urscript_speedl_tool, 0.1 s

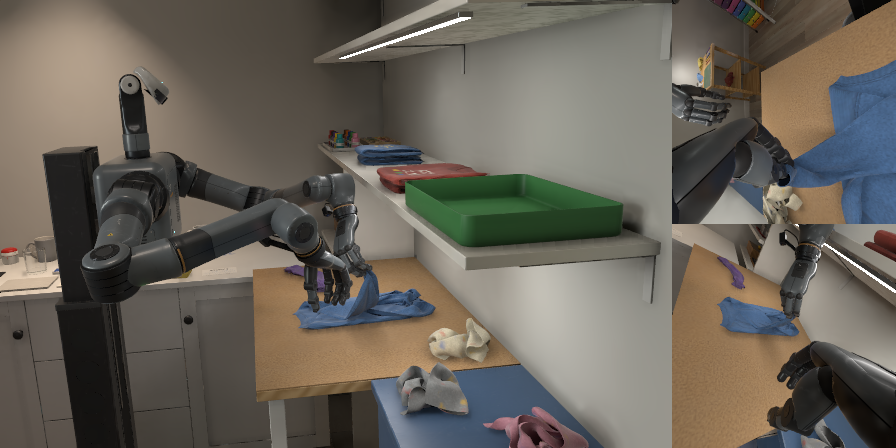R -46 460 1279, -1 100 0, 58 0 81, 37, tips 17 20 124, 26 73 125, 6 73 125, -15 73 121. L 50 465 1534, 58 82 5, 46 -38 80, 0, tips 11 -50 122, 24 -56 126, 6 -66 123, -13 -55 121. Base. Camera 1463, -1 22 98, 100 4 0

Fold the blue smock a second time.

speedl(in_tool([0.000, 0.000, 0.000, 0.00, 0.00, 0.00]), a=5) # right
rq_move(158) # right
set_thumb([0.000, 0.000, 0.000]) # right
set_index([0.000, 0.000, 0.000]) # right
set_middle([0.000, 0.000, 0.000]) # right
set_ring([0.000, 0.000, 0.000]) # right
speedl(in_tool([0.020, 0.035, 0.095, -0.05, -0.10, 0.01]), a=5) # left
rq_move(255) # left
set_thumb([0.000, 0.000, 0.000]) # left
set_index([0.000, 0.000, 0.000]) # left
set_middle([0.000, 0.000, 0.000]) # left
set_ring([0.000, 0.000, 0.000]) # left
set_base([0.000, 0.000, 0.00])
